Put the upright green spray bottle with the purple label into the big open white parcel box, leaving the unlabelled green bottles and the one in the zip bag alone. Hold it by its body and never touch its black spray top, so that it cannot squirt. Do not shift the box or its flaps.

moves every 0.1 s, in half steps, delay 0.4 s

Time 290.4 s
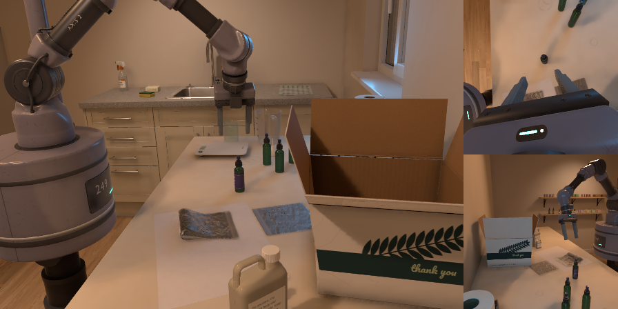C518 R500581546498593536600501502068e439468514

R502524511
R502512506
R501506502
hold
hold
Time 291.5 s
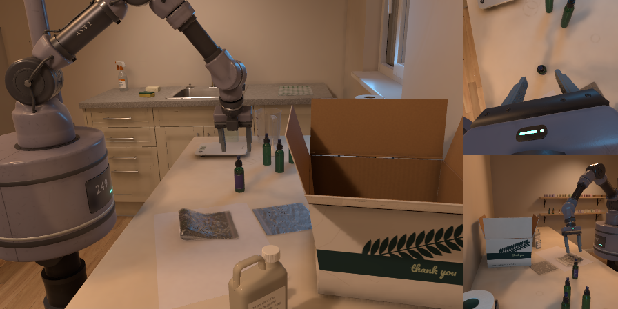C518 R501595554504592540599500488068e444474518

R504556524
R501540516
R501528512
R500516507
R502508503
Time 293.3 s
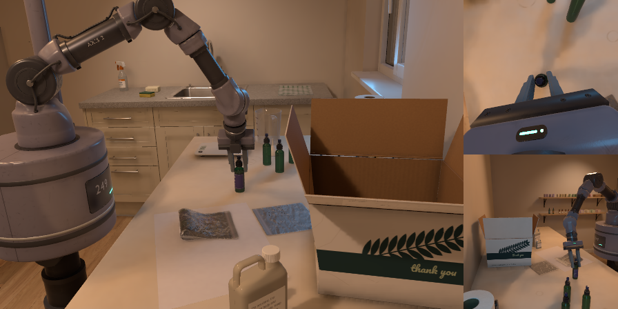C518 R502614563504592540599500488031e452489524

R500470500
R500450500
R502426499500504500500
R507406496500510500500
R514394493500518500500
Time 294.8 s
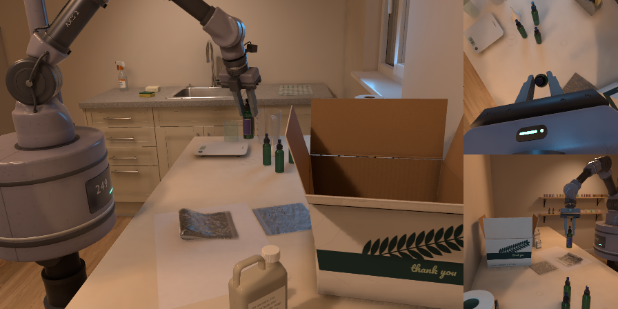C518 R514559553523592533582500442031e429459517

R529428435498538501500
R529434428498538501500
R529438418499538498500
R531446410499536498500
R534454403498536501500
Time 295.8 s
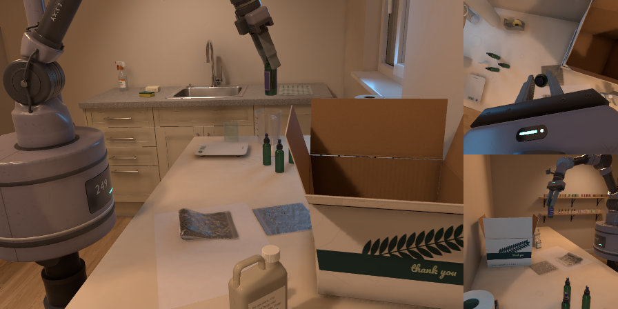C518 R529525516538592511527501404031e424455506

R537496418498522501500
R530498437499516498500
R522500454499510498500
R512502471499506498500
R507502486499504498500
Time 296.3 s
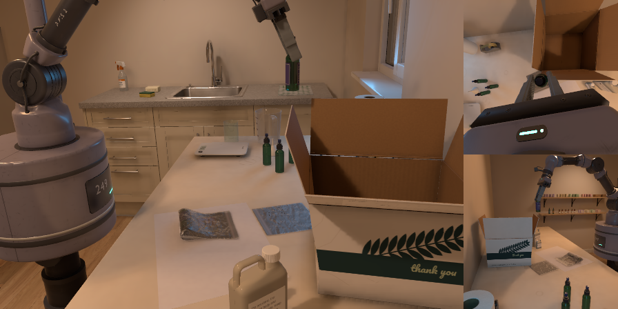C518 R540520488539592499498500400031e435464498

R504500495
hold
hold
hold
R505508497
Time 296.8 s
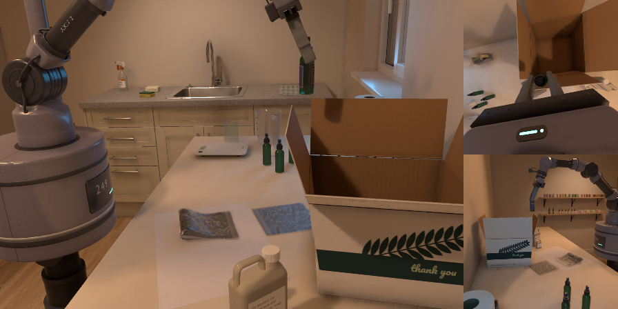C518 R544520479540592496490500401031e439468495

R513520494
R524542489
R532562486500502500500
R538578484500504500500
R539590483
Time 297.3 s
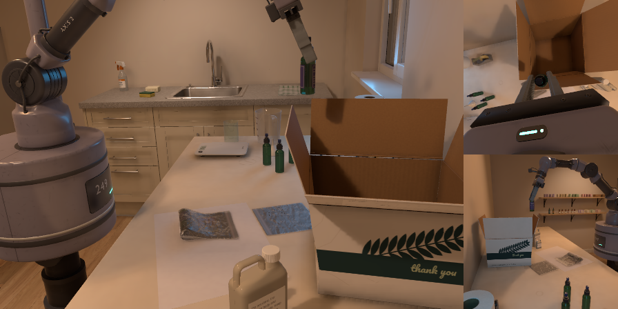C518 R545521479540592496490500400031e440470495

R537596483499502498500
R533598485499504498500
R530598487501504497500
R530598487501504497500
R527600487
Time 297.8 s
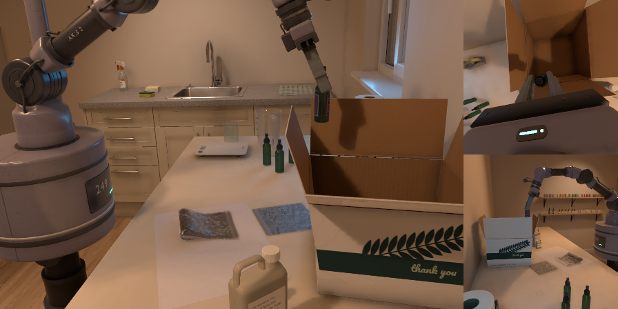C518 R554541475539592495488500401031e450483492

R524600489499502498500
R521596491
R517590493
R514580496
R511570498
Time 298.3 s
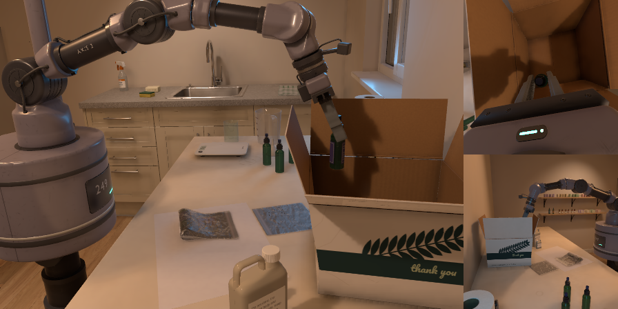C518 R562568471540592494485500401031e457501490

R506558498
R504548499
R504538499
R502530499
R500520500
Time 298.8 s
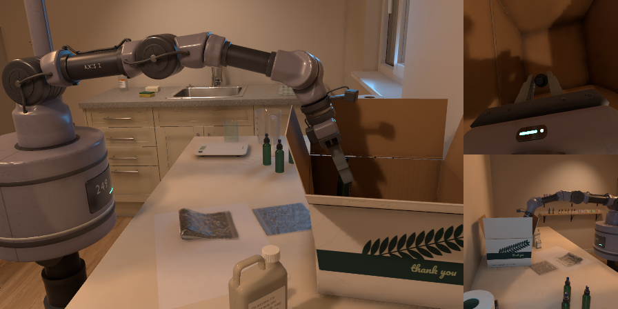C518 R565591469540592494485500401031e461518489

R500514500
R500508500
R502504499
hold
hold
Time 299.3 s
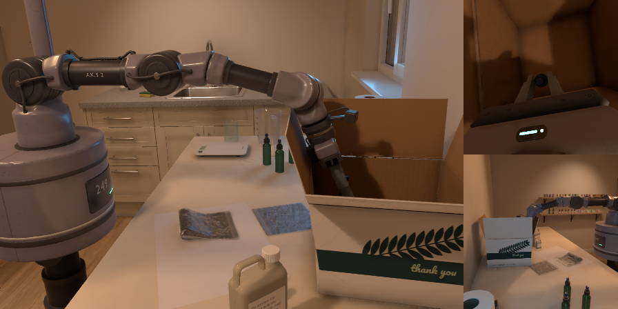C518 R565600469540591494485500401031e461525489

R500500500500500500523
hold
hold
hold
hold
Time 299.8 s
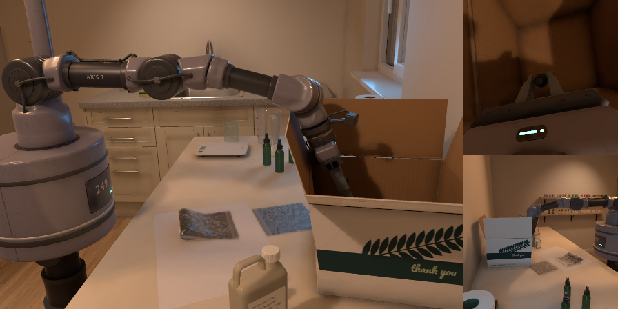C518 R566600469540591494485500401031e461526489

hold
hold
R499492503
R499480503
R498464501
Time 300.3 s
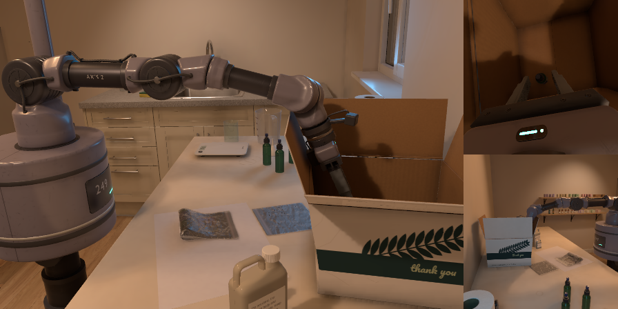C518 R566600469540591494485500401054e461526489

R496446501
R492424503
R489408505
R486402507
R481404508
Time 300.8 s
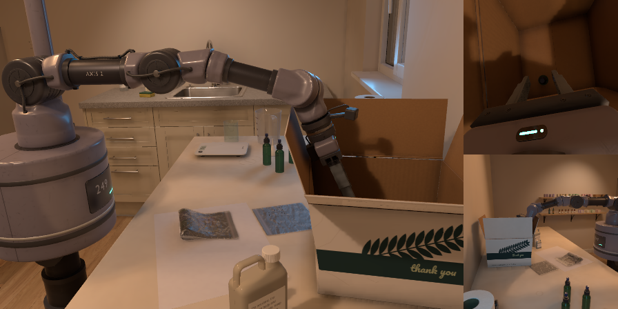C518 R566595469540591494485500401054e461518489

R479404509501498502500
R476404511
R474406512499498503500
R473406513499496503500
R471406514
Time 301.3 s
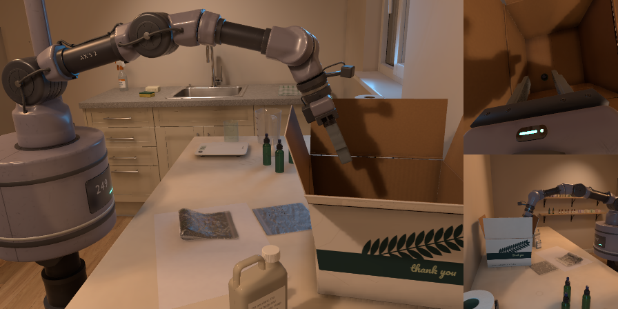C518 R561567471541591494485500401054e456497491

R468408514501496502500
R465408516
R462412516499498503500
R464422514499498503500
R466436513501498502500
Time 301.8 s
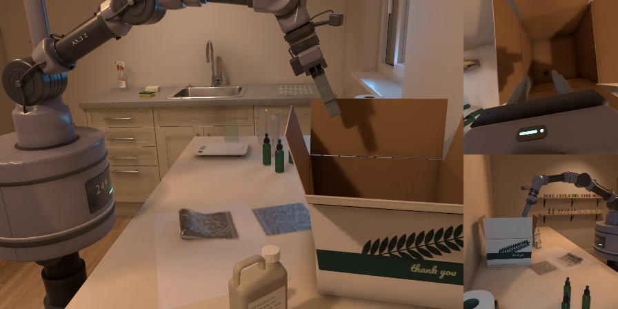C518 R555543474541591495487500401054e448480493

R475456509
R483472507
hold
hold
R500500500
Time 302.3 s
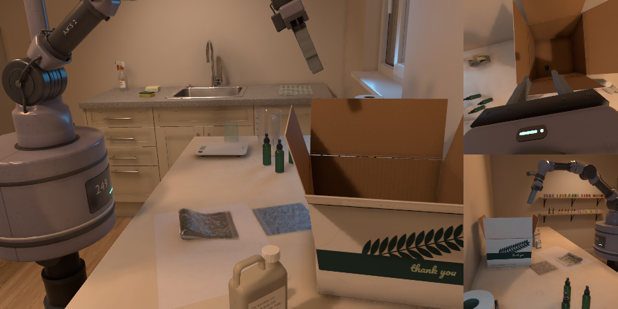C518 R545522478540591496490500401054e440469495

hold
hold
hold
hold
hold
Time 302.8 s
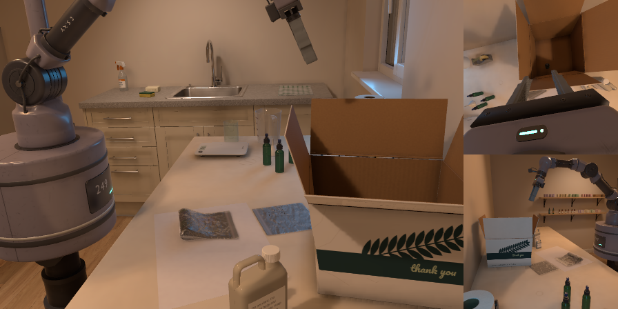C518 R544520479540592496490500401054e439468495

hold
hold
hold
hold
hold
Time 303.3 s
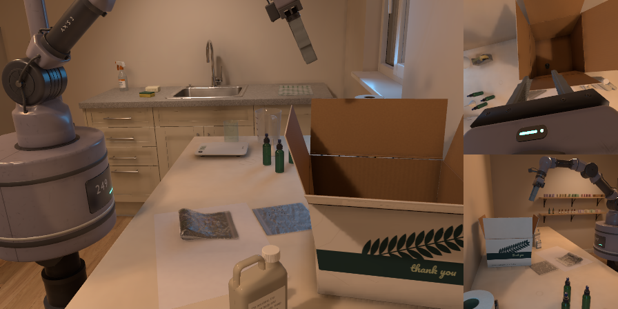C518 R544520479540592496490500401054e439468495

hold
hold
hold
hold
hold
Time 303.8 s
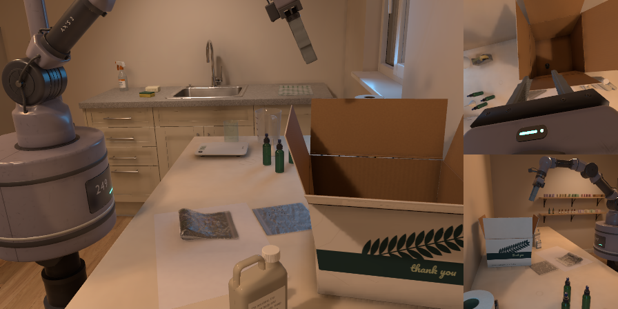C518 R544520479540592496490500401054e439468495

done
